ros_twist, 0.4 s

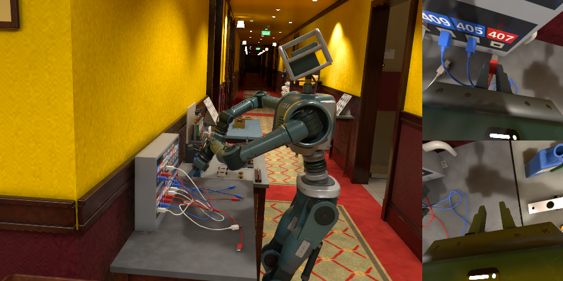R 459 -266 160, 34 0 -94, 0 -100 0, 29. L 547 -55 84, 57 0 -82, 0 -100 0, 15. Base. Camera 287 1739 645, 8 -98 -20, -99 -9 4

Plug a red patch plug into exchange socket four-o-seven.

right_twist: {linear: {x: 0.000, y: 0.000, z: 0.000}, angular: {x: 0.00, y: 0.00, z: 0.00}}
right_gripper: {position: 0.029}
left_twist: {linear: {x: 0.029, y: 0.000, z: 0.003}, angular: {x: 0.00, y: 0.00, z: 0.00}}
left_gripper: {position: 0.000}
cmd_vel: {linear: {x: 0.000, y: 0.000}, angular: {z: 0.000}}
